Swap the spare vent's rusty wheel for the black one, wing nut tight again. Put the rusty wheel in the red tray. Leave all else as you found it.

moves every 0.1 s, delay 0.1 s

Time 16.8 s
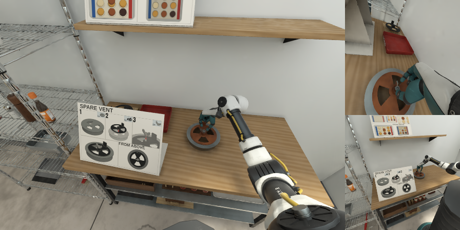C544 R540654387488599488432500573013t515527624i515567625m506543574r490540566l478539560e567613297

R499512499501498500500
R498506499502492499500
R498501498502486498500
R498498498503482498500
R499498498503481498500
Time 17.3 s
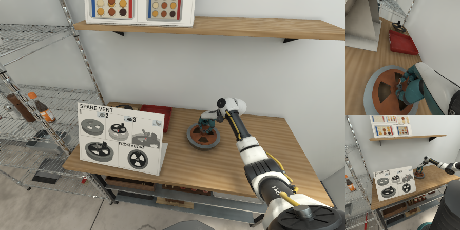C544 R540658387491599489421500561013t515527624i515567625m506543574r490540566l478539560e564612300

R499498499504481498500
R499498498504481498500
R499498498504481498500
R498498498504481498500t497504500i500497500r500500499l501500499
R498498497504481498500t496508498i501493498m500500497r500500497l501500497
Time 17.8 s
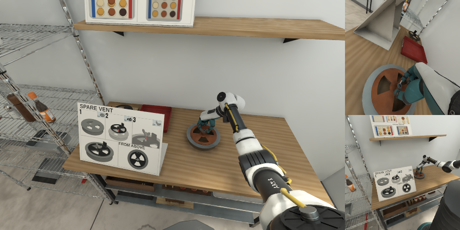C544 R540657387498600494405500532014t521526624i515568625m506543574r490540566l479539560e560609306

R498498496504481499500t495509498i501491498
R499498496503480499500t495507498i501493498m500500497r500500497l501500497
R499498496503481499500i501494499m500500497r500500497l500500497
R499498497502487500500m500500497r500500497
R500498498501495500500t496504499m500500497r500500497l500500498
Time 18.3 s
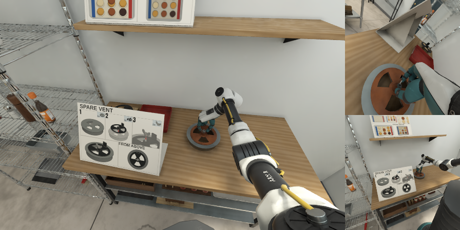C544 R540658386500600500400500502008t518531624i515564625m506544570r490540561l479539555e556604311

Rm500500497r500501498l500501498
Rt498500500i500499500l500501499
Rt499499500i500500501m500500499r500502500l500501500
Rt499498500i500501500m500500502r500501501l500500502
Ri500501500m500500503r500500502
R499493499501505500500t499498501i500501500m500500502
R500485499501515500500t499497501i500502501m500500502r500500502l500500502
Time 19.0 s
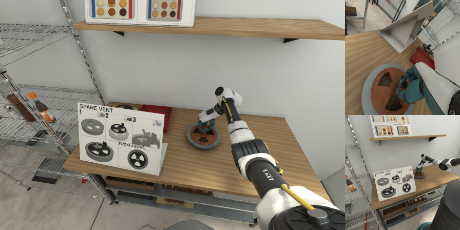C544 R540657387500600500400500502009t517530623i515565625m506543569r490541561l478540555e556605310

R501479498502524501500t499496501i500504501m500500504r500499503
R501479497503529503500t499496500i500504500m500500505r500498503
R500483497504530504500m500500502r500499503l500500502
R499486498505529505500m500500502
R499489499505526505500l501499502
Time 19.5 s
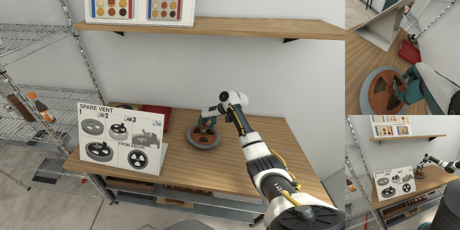C543 R540649387497600505411495545016t515525624i515569625m506543573r490539565l478540558e570613296

R499491499504523504500r500501501
R500493500503521503500
R500495500503520503500
R500496500503519502500
R500496499503519502500
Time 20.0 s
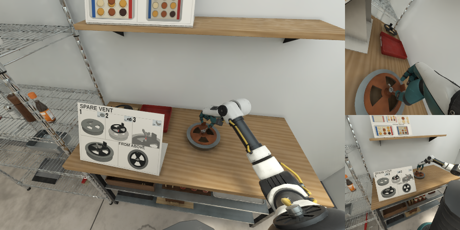C544 R541646387495599513435486575017t515524624i515570625m507543574r490540566l479539559e574617286

R500496500504519502500
R500497500504519503500
R500497500504519503500
R500498500503519502500
R500499500503519502500
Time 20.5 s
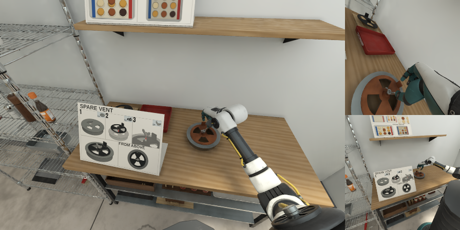C543 R541645388496598521464479591017t515524624i515570625m507543574r490540566l479539559e570622281

R499500500503519502500
R499501501503519502500
R500501501503519502500
R500501501503519502500
R500502500503519502500
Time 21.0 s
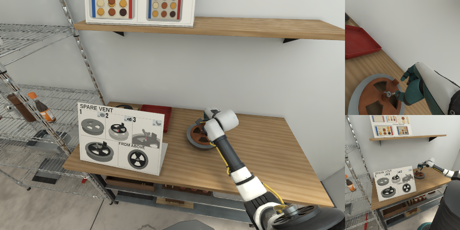C543 R542645389500596527497473596017t515524624i515570625m507543574r490540566l479539559e559628278

R500503501503520502500
R500503501504522503500
R500504501504524503500
R500506501505527503500
R499505501504523502500
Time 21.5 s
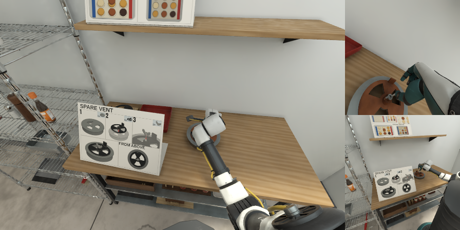C543 R543648390506595531535469588017t515524624i515570625m507543574r490540566l479539559e545632277

R499502500502513501500
hold
hold
hold
hold
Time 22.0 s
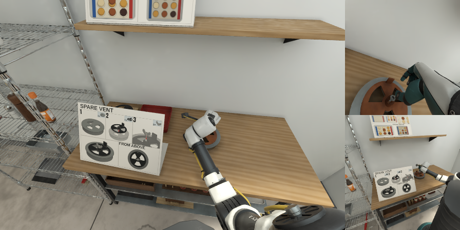C543 R543649390509594533549467581017t515524624i515570625m507543574r490540566l479539559e542632278

Rt515505500i500508501m499502503r500500501
Rt539525492i501533498m498511532r499500517l500498505
Rt550545477i505559484m496554551r496527548l497507528
Rt535558461i507557475m497598529r490578546l488542544
Rt501559455i509539475m500597494r493598515l479577523
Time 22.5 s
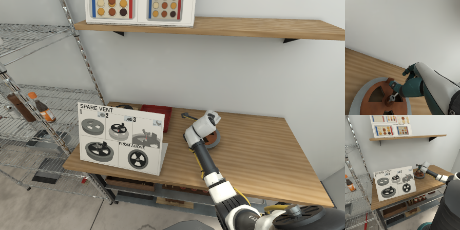C543 R543649390509594533549467581024t563555611i518616619m503573622r488550603l480541578e542632278

Rt489538470i507517485r496576484l481571499
Rt491517486i504504497m502511492r501524488l494538487
Rt497501501i498492508m500491506r501503497l500513491
Rt497485510i491462526m499457520r502474514l502498502
Rt488470514i490430527m500414501r504432509l506464514
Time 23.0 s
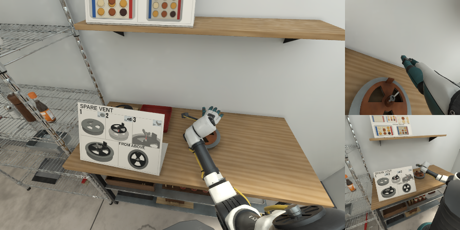C543 R543649390509594533549467581023t559601577i524636605m504642613r483636606l459618590e542632278

Rt476458507i495425516m502410465r506409475l515428498
Rt469457496i500444501m503442453r506433450l516431468
Rm502482468r503473454l505459460
Rt488485496l505491472
Rt495497498i500497499m500499494r500499494l504500493
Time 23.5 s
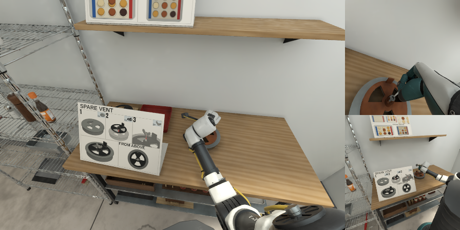C543 R543649390509594533549467581000t526547583i517552626m506544580r490540570l476538567e542632278

R499500499t498498499i500497499r500500498l501500495
R496505501m500500496l501500497
R493510501t498498499
R489514501
R487515498t499500499
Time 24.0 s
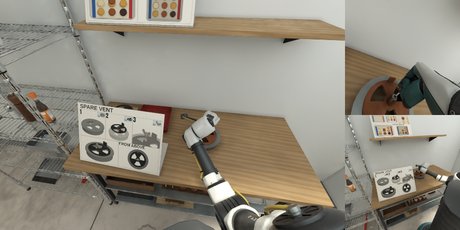C543 R541652391510594533549467581000t522544581i517548624m506544574r490540566l478539560e539632278

R486513494
R487509489
R491504483
R497500479
R505499479
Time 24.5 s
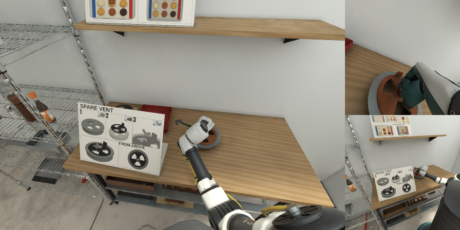C543 R536658386510594533549467581000t521544580i517547624m506544574r490540566l478539560e536634272

R513498483
R519498490
R521498498
R519498508
R513498516
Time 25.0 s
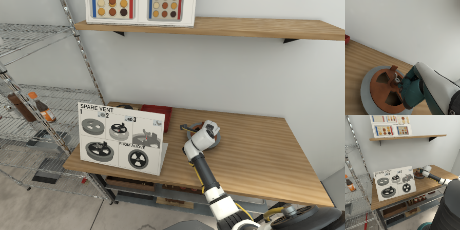C543 R544658382509594533549467581000t521544580i518546624m506544574r490540566l478539560e545635269

R504498520
R495498520
R486498516
R480498511i499504501
R478498501i499504501
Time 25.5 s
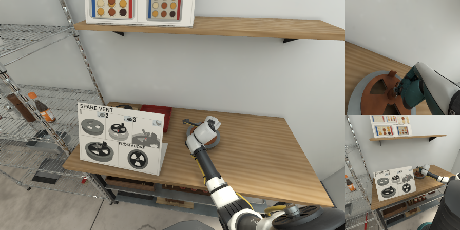C543 R543658390509594532549467581000t521544580i517547624m506544574r490540566l478539560e540632277

R479498492i499504501
R485498483i499504501
R492498479
R502499478
R510498480
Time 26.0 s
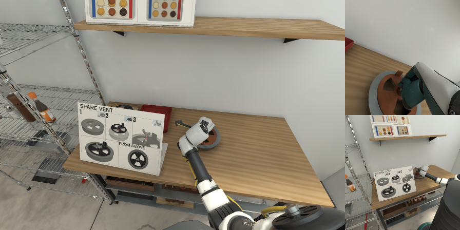C544 R536658385509594533549467581000t521544580i517550625m506544574r490540566l478539560e537635271

R518498487i500501500
R521498495500500500500
R520498506
R516498514i499504501
R507498520
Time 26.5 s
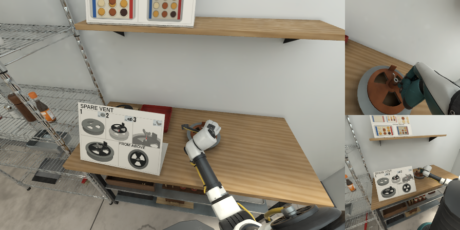C543 R544658383509594533549467581000t521544580i518545624m506544574r490540566l478539560e545634271

R498498521
R488498518
R482498512
R478498503i499506502
R478498495i499506502
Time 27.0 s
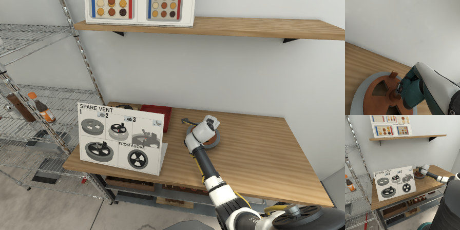C543 R541657391509594533549467581000t521544580i517547624m506544574r490540566l478539560e539632277

R483498486
R490498480
R499498478i500500499
R508498479i500498499
R516498485i500497499
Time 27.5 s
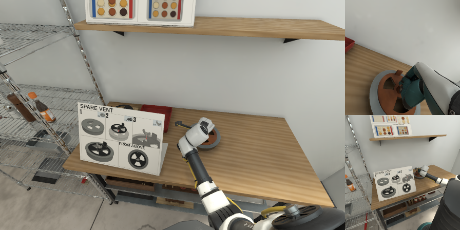C544 R536657384509594533549467581000t521544580i516554626m506544574r490540566l478539560e538635270

R521499492i500496499
R522499502
R519498511i500500499
R511497518
R501498521i499504501
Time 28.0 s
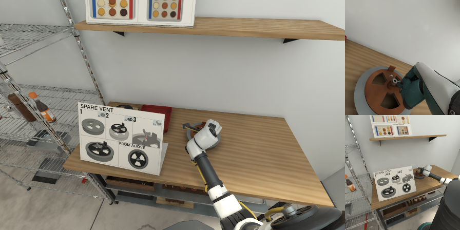C543 R545657384509594533549467581000t521544580i518543622m506544574r490540566l478539560e545634272

R491498519i499507503
R483498515i498508503
R479498506
R478498498i499505502
R482498488i500497499
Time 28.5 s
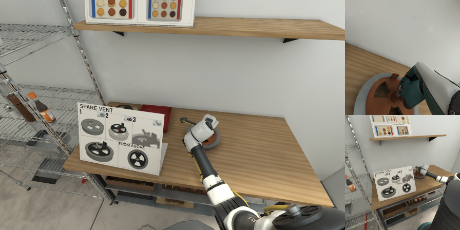C544 R540657391509594533549467581000t521544580i516553626m506544574r490540566l478539560e538633277

R487498482i501494498
R497499478i502490497
R505498478i501493498
R514498483
R519498490i500495499
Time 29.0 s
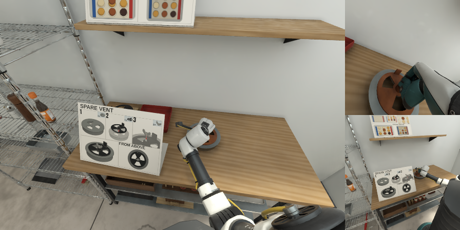C543 R537657382509594533549467581000t521544580i517549625m506544574r490540566l478539560e539635269

R521498500
R519498508
R512498516i500499500
R504498520
R495498520i500502501
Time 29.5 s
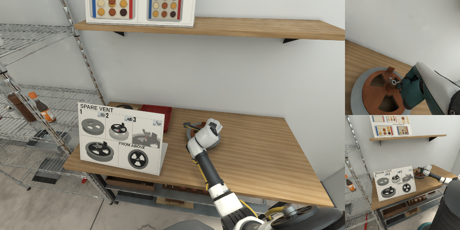C543 R546657386509594533549467581000t521544580i518542622m506544574r490540566l478539560e545633273

R486498517
R480498509i499505502
R477498501i499505502
R480498492i499504501
R485498487
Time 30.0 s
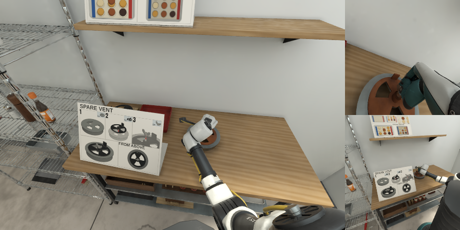C544 R538657390509594533549467581000t521544580i517549625m506544574r490540566l478539560e537633276

R492499485
R496499486
R500498489i500501500
R501497492
R500492497
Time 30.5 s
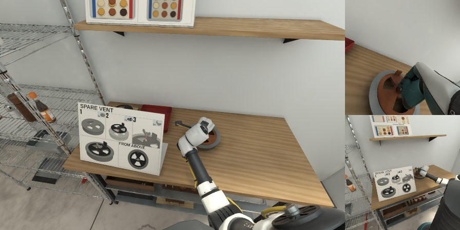C543 R536656385509594533549467581000t521544580i517546624m506544574r490540566l478539560e536634272

R499484501i500502501
R498474503
R499470502
R499478500
hold
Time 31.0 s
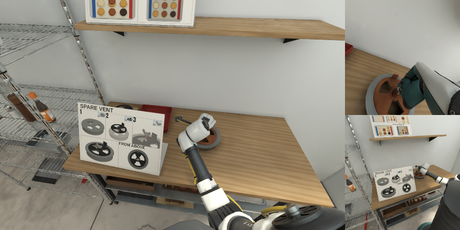C543 R536647385509594533549467581000t521544580i518548625m506544574r490540566l478539560e536633275

hold
hold
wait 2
R499499500
hold
hold
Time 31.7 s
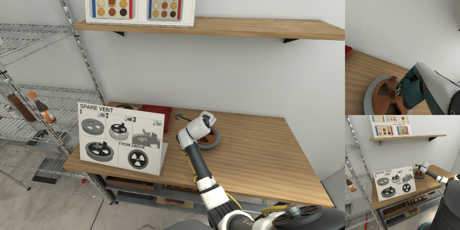C543 R536646385509594533549467581000t521544580i518548625m506544574r490540566l478539560e535633275

hold
Rt499500502i499503501
Rt499499516i498517504
Rt497482538i497533504
Rt495454540i498543500
Rt496450526i500539497l501500500
Rt498463507i501524496
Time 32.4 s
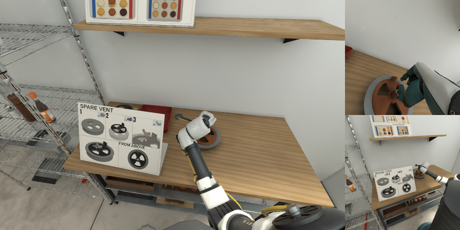C543 R536646385509594533549467581033t517516623i515585628m506544574r490540566l478539560e535633275

Rt499483498i500514497
Rt499493498i500508498
hold
hold
hold
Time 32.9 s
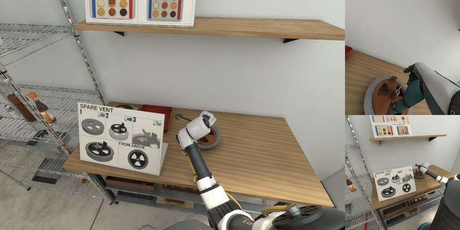C543 R536646385509594533549467581071t515488623i515605624m506544574r490540566l479539560e535633275

hold
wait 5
R500499499499493497500t500504501i500496501
R501499499497486494500t500516501i500482502
R502500500496482493500
R501500500496482493500t500512500i500487500
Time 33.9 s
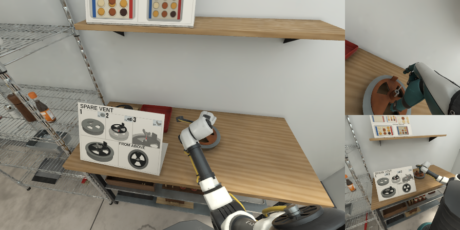C543 R537647386510595531534467588050t515501625i515591626m506544574r490540566l479539560e540633274

R501500500496482493500t500512500i500489500
R501500500496483492500t500514500i500488500
R501499500496483493500t500513500i500488500
R501500500496484494500t500511500i500489500
R501500500496484494500t500508500i500495500
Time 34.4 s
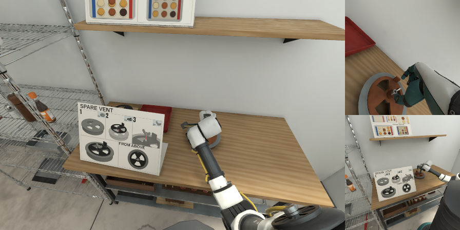C543 R537648386513595527502472596024t515519624i515574625m506544574r490540566l479539560e547632275

R501500500497485494500t500502500i500496500
R501499500497485494500t500499500i499499500
R500500499497485494500t500502499i500494499m500500499r500500499l500501499
R500500499497485494500t500500499i500499500m500500501l500501500
R501500499497486494500t500505499i500495499m500500499l500500499
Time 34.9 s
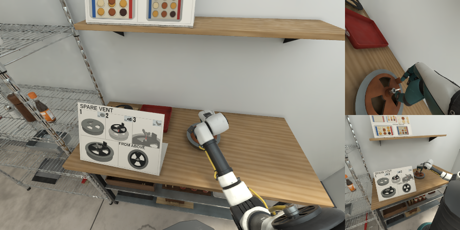C543 R538648386517595526473479594017t515523624i515568625m506543574r490540566l478539559e554630277

R501500500496487494500t500501500i500502500m500500501l501500500
R500500500496487495500
R500500500497487495500t500499501r500500501l500500501
R501501499497487495500
R501501499497487495500
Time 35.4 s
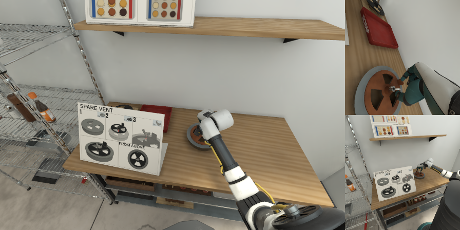C543 R539649386520595525450488586018t515524624i515570625m506543575r490540566l479539560e558628280

R501501500497487495500
R501502500497487494500
R500503500497487495500
R500507499498489496500
R500511499498492497500
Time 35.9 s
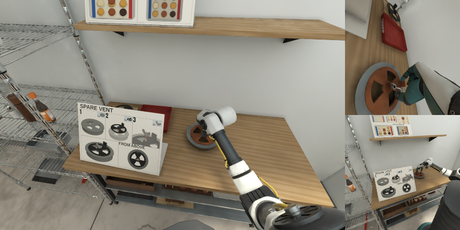C543 R540652386523594525432498573018t515524624i515570625m506544575r490540566l478539560e561625283

R500515499499495498500
R499514499
R499509499
hold
hold
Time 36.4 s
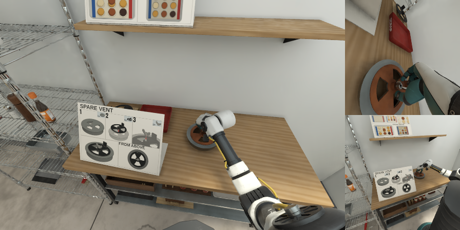C543 R540658386524594525429500570018t515524624i515570625m506544575r490540566l478539560e560626282

Rt500506500i500496500
hold
Rt500506500
Rt500505500i500496500
Rt500504500i500496500
Rt500505500i500496500
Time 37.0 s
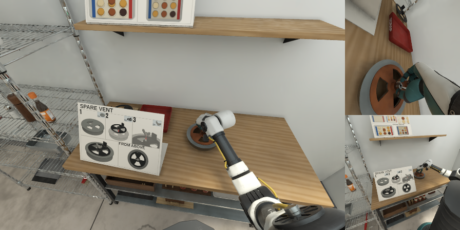C543 R540658386524594525429499570008t515531625i516565625m506543575r490540566l478539560e560626282

Rt500499500i500496500
Ri500496500
Rt500499499i500495500
Rt500507498i500498499m500500499r500500499l501500499
Rt501513497i501495498m500500497r500500497l501500497
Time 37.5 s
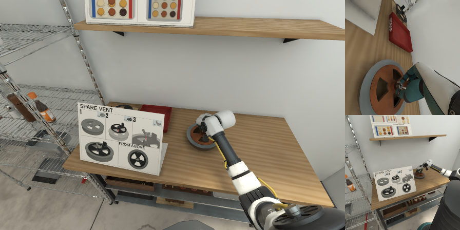C543 R540658386524594525429499570006t515531624i516560626m506544575r490540566l479539560e560626282

Rt501514497i501493497
Ri501492497m500500497r500500497l501500497
R499498499t501511497m500500497r500500497l501500497
Rm500500497r500500497
Rm500500497r500500497l500500498
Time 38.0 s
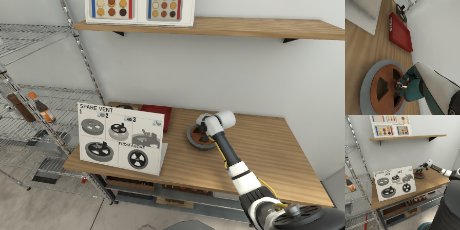C543 R540658386524594525429499570003t514534624i516560625m506544570r490540561l479539555e560626282

Rm500500497r500500497l500500498
hold
R499494499m500500497r500501497l500501498
R499486499500499499500
R498480496500498499500t502510497m500500497
R497480491500496500500
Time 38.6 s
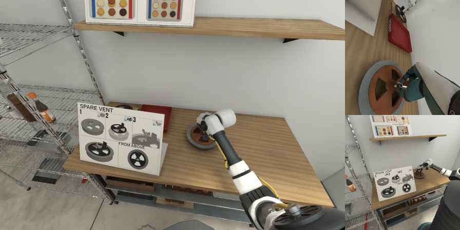C544 R540654386524594525428500569003t514534624i516561625m507544565r490541557l479540552e561625283

R495485483499495500500m500501498r499501499l500501499
R492489475500495500500
R488496466500494500500
R484504456500493500500r500502499l500501500
R483512452499493500500
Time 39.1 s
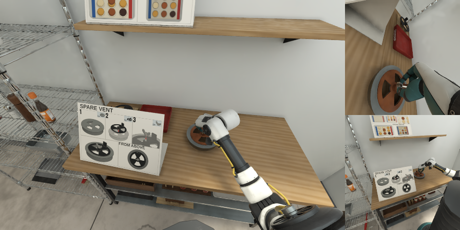C543 R535651372521594528421500562003t514534624i516561625m507545563r490542556l478541551e567627273

R483519451499493500500
R485524457500493500500
R487528465500494500500
R490529475500494500500
R494528484499495500500
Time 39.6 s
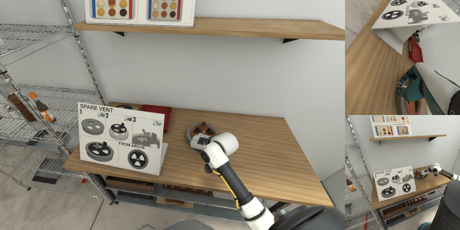C543 R528663353518594530415500552003t514534624i516561625m507545563r490543556l478542551e565632255

R497526492499496500500
R498521497
R498514499t501505499i500496499
Rt501500500i500499500
Rt500498500i500502500
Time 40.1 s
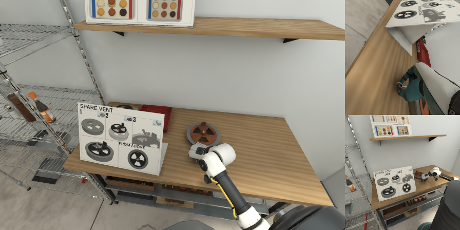C543 R527673351517594529413500549005t514533624i515561625m507545563r490543556l478542551e563633251

Rt500496500i500504500
Rt500491500i500509500m500500502r500499502l500499501
Rm500501504r500497503l501498505
Ri500504500m500500506r500499505l500499503
Rm500500506r500499503l501499505
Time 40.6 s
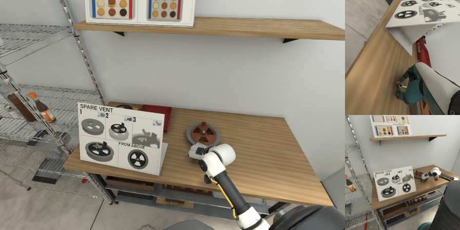C543 R527673351517594529413500549018t514524625i515570625m507545567r490541559l478540554e563633251

R499495500m500499505r500501505l501499504
R499488500m499500502r500499505
R499479500m499500502l500499502
R499474500r500500502l500500501
R499471500r500500501l500500501
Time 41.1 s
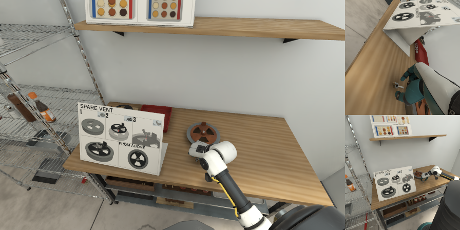C543 R527666351517594530413500549019t514523625i516570625m506545572r490540565l479539559e566632253

R499471500m500499501r500500501
R499476500
Rm500499501
R499496500m500500501
hold
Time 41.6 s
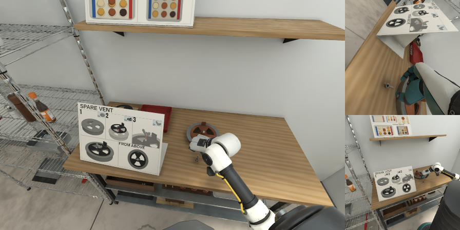C543 R527657351517594529413500549018t514523625i516570625m506544574r490540566l479539560e569630255

hold
hold
hold
R499499501
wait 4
Rt500497501i500505502m500500505
Rt500486502i501515502m499505523
Rt500474500i505527500m498528544
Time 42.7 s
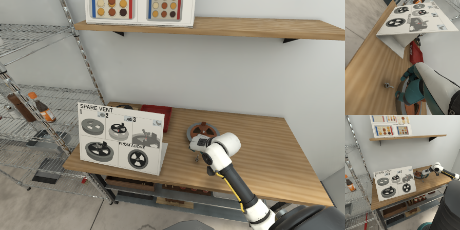C543 R527657351517594529413500549022t514521625i516574626m506543577r490540566l479539560e569630256

Rt501470498i504526498m499552544
Rt501478496i506519497m501551526
Rt501488497i504510498m502536507
R498499500m502517500
Rt500499500
